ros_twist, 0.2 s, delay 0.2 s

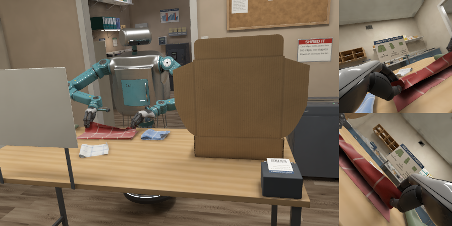R 537 -160 36, 59 1 -81, 80 17 58, 0, tips 15 43 123, 20 56 125, 4 53 124. L 523 127 36, 46 -53 -71, -82 5 -58, 0, tips 16 -43 122, 21 -57 124, 4 -57 124. Base. Camera 1968 764 536, -93 -27 -27, -26 96 -7

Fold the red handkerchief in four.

right_twist: {linear: {x: -0.004, y: 0.002, z: -0.014}, angular: {x: -0.01, y: -0.19, z: 0.00}}
right_gripper: {position: 0.000}
right_thumb: {thumb_x: 0.000, thumb_y: 0.000, thumb_z: 0.000}
right_index: {index_x: 0.000, index_y: 0.000, index_z: 0.000}
right_middle: {middle_x: 0.000, middle_y: 0.000, middle_z: 0.000}
left_twist: {linear: {x: -0.019, y: 0.006, z: -0.015}, angular: {x: 0.13, y: -0.13, z: 0.01}}
left_gripper: {position: 0.000}
left_thumb: {thumb_x: 0.000, thumb_y: 0.000, thumb_z: 0.000}
left_index: {index_x: 0.000, index_y: 0.000, index_z: 0.000}
left_middle: {middle_x: 0.000, middle_y: 0.000, middle_z: 0.000}
cmd_vel: {linear: {x: 0.000, y: 0.000}, angular: {z: 0.00}}
